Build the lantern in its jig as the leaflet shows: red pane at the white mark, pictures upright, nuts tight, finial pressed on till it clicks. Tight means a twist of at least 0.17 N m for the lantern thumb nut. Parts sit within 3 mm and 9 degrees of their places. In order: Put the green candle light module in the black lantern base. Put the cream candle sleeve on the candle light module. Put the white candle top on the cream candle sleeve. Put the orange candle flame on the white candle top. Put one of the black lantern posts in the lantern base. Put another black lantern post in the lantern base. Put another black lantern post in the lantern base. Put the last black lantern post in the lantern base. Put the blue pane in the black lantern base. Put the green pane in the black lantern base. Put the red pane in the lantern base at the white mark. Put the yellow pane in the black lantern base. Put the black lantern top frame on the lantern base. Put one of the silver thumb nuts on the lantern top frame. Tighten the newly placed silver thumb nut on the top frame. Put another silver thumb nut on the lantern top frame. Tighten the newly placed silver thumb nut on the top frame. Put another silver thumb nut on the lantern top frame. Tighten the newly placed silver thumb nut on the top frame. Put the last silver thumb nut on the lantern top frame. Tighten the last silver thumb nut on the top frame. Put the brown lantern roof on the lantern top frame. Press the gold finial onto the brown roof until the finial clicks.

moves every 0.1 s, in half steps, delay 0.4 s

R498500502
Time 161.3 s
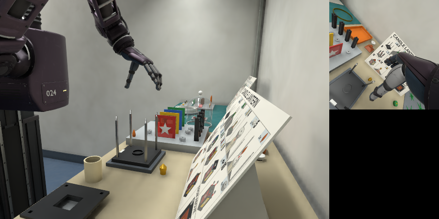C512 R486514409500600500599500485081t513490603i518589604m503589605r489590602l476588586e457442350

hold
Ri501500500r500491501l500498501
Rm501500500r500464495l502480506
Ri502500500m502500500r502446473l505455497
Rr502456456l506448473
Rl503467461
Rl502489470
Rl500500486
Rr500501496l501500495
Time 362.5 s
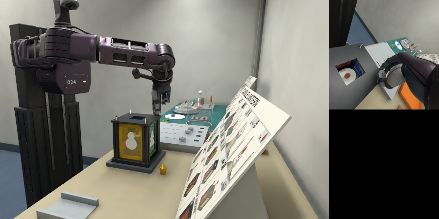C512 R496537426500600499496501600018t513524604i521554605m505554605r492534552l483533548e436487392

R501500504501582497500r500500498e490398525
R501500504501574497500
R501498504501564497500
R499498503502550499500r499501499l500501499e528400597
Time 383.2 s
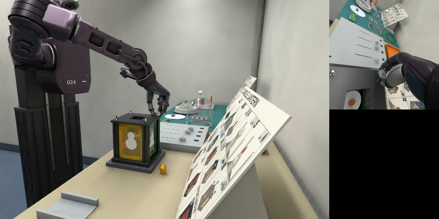C512 R496538425500600498582501557017t512524604i521554606m505554605r492534551l482534547e423470385

R498498501500540500500
R498498501500540500500
R499498503499558498500e501542466
R499498503499588498500r500501499l500501499e516560470
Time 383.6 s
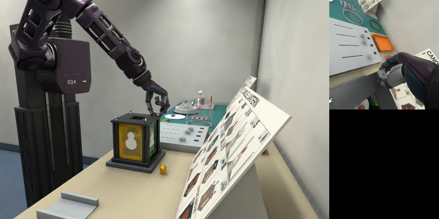C512 R496538425500600498597500525017t512524604i521554605m505554605r492533550l482534545e427450401

R501498502501610497500e533560492
R501498502501616497500e550542529
R499498503499618498500e558514563
R499498503499616498500e559488593
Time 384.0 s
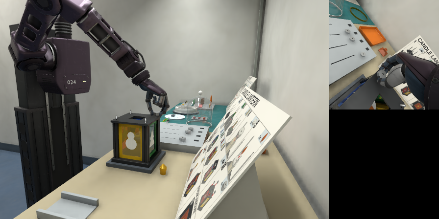C512 R496538426500600498599500490017t512524604i521554605m505554605r492534548l482534543e427453398

R501498502499616498500e555488598
R498498501499618498500e549492604
R498498501500590500500e534494585
R501496502500544500500
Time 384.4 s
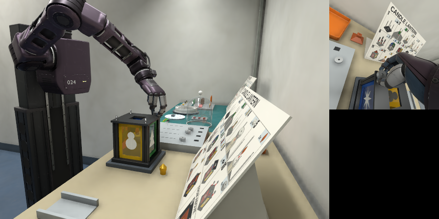C512 R496538425500600499562499422017t512524604i521554605m505554605r492535547l482535543e436462401

R498496501500512500500
Rt505516495r500501499
hold
Rt503512497i498494498m500495498
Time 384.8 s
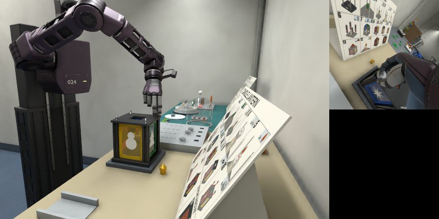C512 R496538426500600499498499400017t512524604i521553605m505554605r492535547l482535543e445460420

R500496500500494500500t500503499i499498499m500499499r500499500
R500498500500480500500t499499500i500501500m500501500r500499501e493500483
R498498501498442501500t499497500i501503500m500504500e479500449
R498498501498408501500t500497500i501504500m500505500
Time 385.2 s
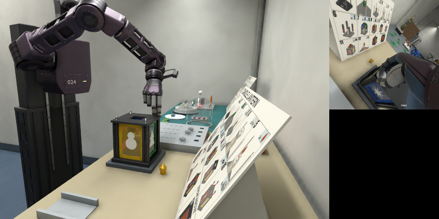C512 R496538426500600499497499400017t512524604i521553605m505554605r492536547l482535543e445459422

R498498501500390500500
R498500504501384502500t500498500i500502500e446506404
R498500504501384502500e440532391
R498500501501384502500t501500500i499501500r500499503l500500502
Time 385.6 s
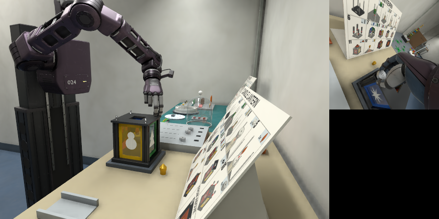C512 R496538426500600498523498403023t512521605i521556605m505556605r492535547l482535543e444459418

R498500501501384502500l500499503
R498500504501388502500l501498505e450506449
R499502503501402502500r500500505l500499503
R501500502501420502500
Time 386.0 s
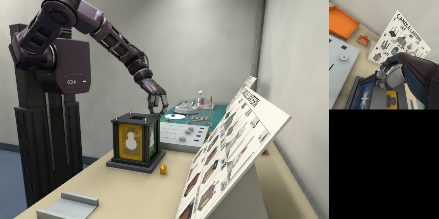C512 R496537426500600498585499448028t512519605i521558605m505559605r492535548l482535543e434460400

R501498502502430499500l500500501e484534472
R502498503502428499500r500500502l501499502e482580454
R500500500500424500500e489616454
R500502500499416503500
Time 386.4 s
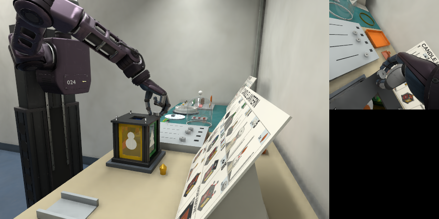C512 R496538426499600498598501518027t513519605i520559605m505559605r492534553l482533547e424462389

R498502501498404501500l500500501
R501500504500398500500
R499498506502426499500
R499498506502466499500
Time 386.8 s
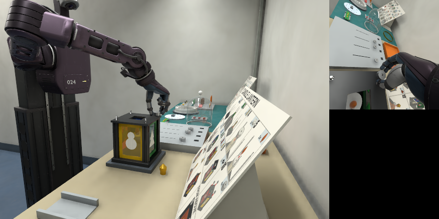C512 R496537425500600498578501563027t513519605i520559605m505559605r492534555l482532549e422475382

hold
hold
R501500502
R501500502
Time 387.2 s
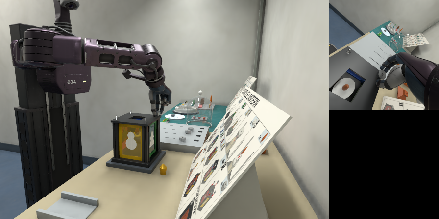C512 R496537426500600499532501595027t513519605i520559605m505559605r492534555l482532550e428489385

hold
R499500503498504501500
R501500502
hold
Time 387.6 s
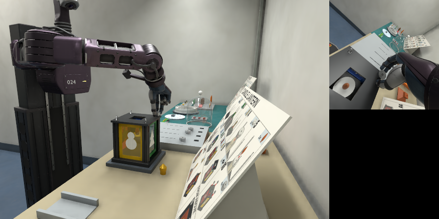C512 R496537425501600499531501595027t513519605i520559605m505559605r492534555l482532550e428490385

hold
hold
Rt500505500i500495500m500495500
hold
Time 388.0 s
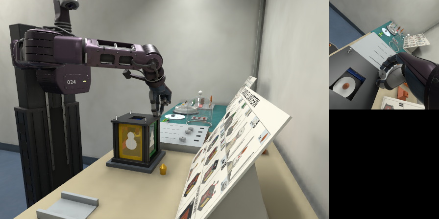C512 R496538425500600499532501595027t513519605i520559605m505559605r492534555l482532550e428489385

Rt500505500i500495500m500495500
Rt500505500i499500500m501500500
Rt501510497i499494498m500496498r500500499
Rt502521492i498489496m500490495r500500497l500501498
Rt503529487i498483494m499485493l501500498
Rl501500498
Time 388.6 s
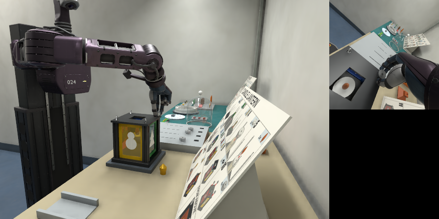C512 R496538425500600499532501595020t513523605i520556606m505556606r492534555l482532550e428489385

Rr500500498l501500498
Rt504525489i497485495m499488495r500500498
Rt504519493i497488496m500491497r500500498l500500498
Rr499500498l500500498
Rr499500498
R498496504r500500498l500501498
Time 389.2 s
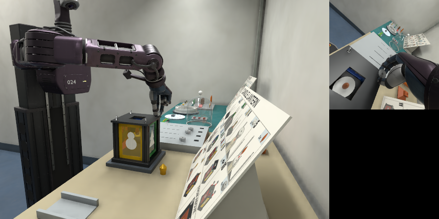C512 R496538425500600499532501595016t512525604i521555605m505554604r492534552l483533547e428490385

hold
hold
Rr500501499l500501499
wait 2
R497496502500534500500
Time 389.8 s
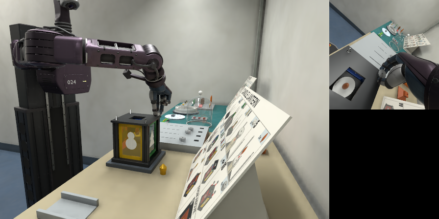C512 R496538425500600499532501595017t512525604i520555605m505554605r492534549l482534544e428489385

R497496502499568498500r499501499
R497496502501586497500t504522492i498487496e459448474
R498496504501586497500t504524490i498485495m499489495
R498496504502584499500t505527488i498484494m499487494
R499496506502580499500t505528487i498483494r500501500e493444507
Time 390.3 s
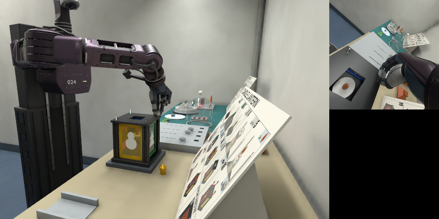C512 R496538425500600498539502592017t512525604i520555605m505554605r492535548l482535543e427489384

R501496504501554497500
R501496504499524498500
R499496503500506500500
hold
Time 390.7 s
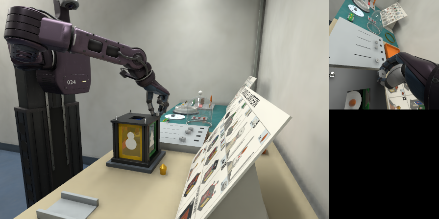C512 R496538425500600498583501555017t512525604i520555605m504554605r491535547l482535543e421477381

hold
R498498504498534501500
R498498504498570501500t508528488
R499496506499590498500
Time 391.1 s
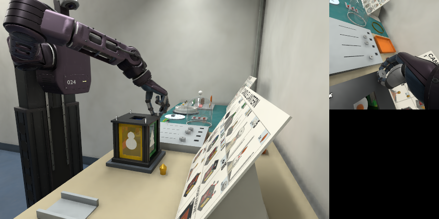C512 R496538426500600499594500533016t511526604i522554605m504554605r491536547l482535543e421473382

R501496504501590497500
R501496504501562497500
R501496504499528498500
hold
